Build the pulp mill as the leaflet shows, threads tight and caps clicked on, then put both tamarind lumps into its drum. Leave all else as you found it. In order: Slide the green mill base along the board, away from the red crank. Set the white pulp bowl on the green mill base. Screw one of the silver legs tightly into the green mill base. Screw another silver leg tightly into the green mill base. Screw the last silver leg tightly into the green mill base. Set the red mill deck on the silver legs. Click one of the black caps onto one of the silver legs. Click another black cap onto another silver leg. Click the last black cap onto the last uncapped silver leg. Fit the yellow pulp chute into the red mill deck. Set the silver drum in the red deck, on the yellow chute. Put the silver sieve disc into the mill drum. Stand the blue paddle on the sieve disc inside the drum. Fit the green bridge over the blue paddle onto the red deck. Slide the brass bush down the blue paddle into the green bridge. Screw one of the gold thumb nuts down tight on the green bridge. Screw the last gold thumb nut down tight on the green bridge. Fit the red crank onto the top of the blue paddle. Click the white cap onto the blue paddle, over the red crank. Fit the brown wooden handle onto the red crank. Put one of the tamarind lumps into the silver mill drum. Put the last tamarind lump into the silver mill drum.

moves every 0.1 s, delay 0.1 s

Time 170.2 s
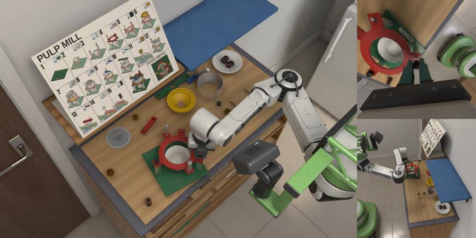C558 R526802399501600500600499493018e600751441

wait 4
R501500500
hold
hold
hold
R500501500
R500503501
R500505501
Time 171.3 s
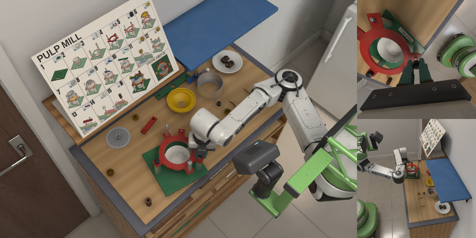C558 R526802399501600500600499493018e600751441

R500506500
R500506500
R500505500
R500505500
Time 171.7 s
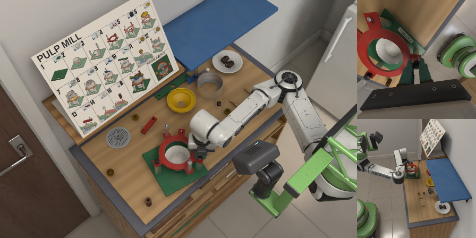C558 R526805399501600500600499493018e600753441

R500506500
R501506500
R501505500
R500505500
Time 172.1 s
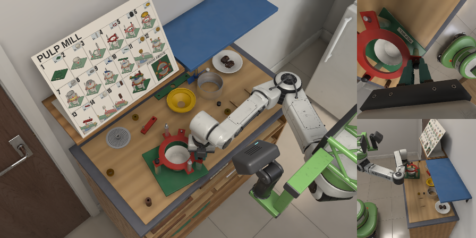C558 R526807399501600500600499493018e601754441

R500507500
R500509500
R500512500e501503500
R500514500
R500516500
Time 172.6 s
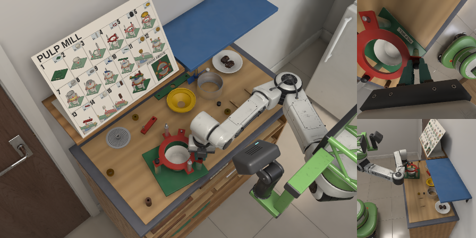C558 R526808399500600500600500493018e601755441

R500517500
R500517499
R500517499
R500517499
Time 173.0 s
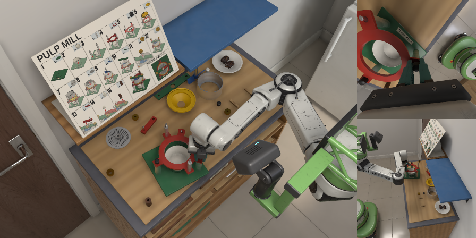C558 R526810399500600501600500493018e601756440

R500517499
R500500500500500500500
hold
hold
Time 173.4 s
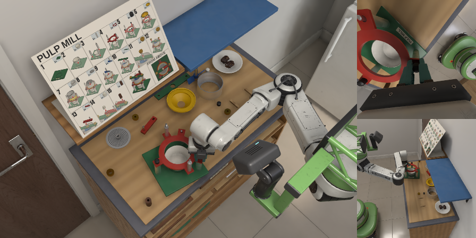C558 R526811399500600500600500493018e601756440

hold
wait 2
R500499499
R500498499
R500498500
